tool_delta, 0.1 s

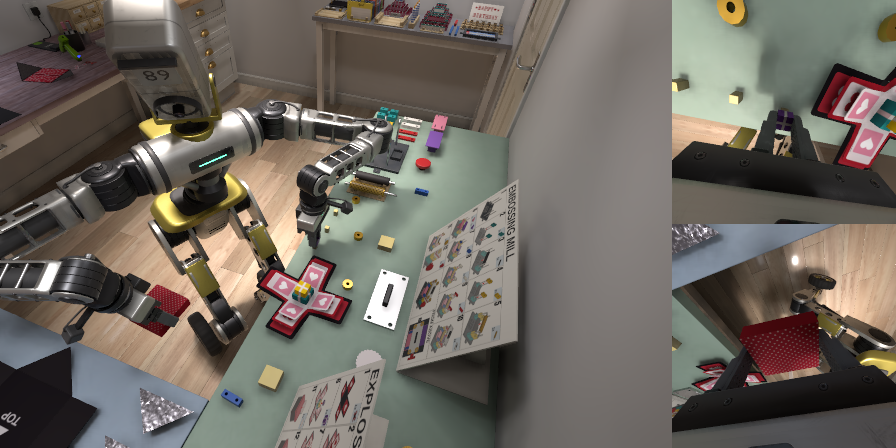R -364 669 374, 13 95 28, -91 0 42, 86. L -41 736 641, 0 100 0, -34 0 -94, 20. Base. Camera 774, 2 72 69, 100 -2 0

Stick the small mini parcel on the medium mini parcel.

R500500500500500500498 L500500494500500500497 B500500500
